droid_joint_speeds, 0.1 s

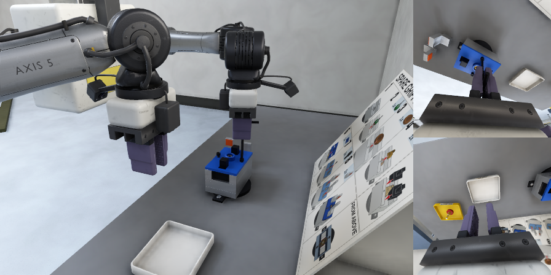R joints 89 67 -79 111 94 -100 44, 464 -367 185, 0 0 -100, -1 100 0, 19. L joints 90 -3 -86 72 89 -94 -88, 530 -119 144, 0 0 -100, 30 -95 0, 5. Torso joints 287. Base. Camera 701 -684 390, -38 83 -40, 91 40 -2

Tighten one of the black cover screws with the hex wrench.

[-0.01, 0.00, 0.00, 0.00, 0.00, 0.01, 0.00, 0.79, -0.02, 0.02, 0.04, 0.02, -0.04, -0.04, -1.88, 1.00, 0.003, 0.000, 0.000, 0.00]
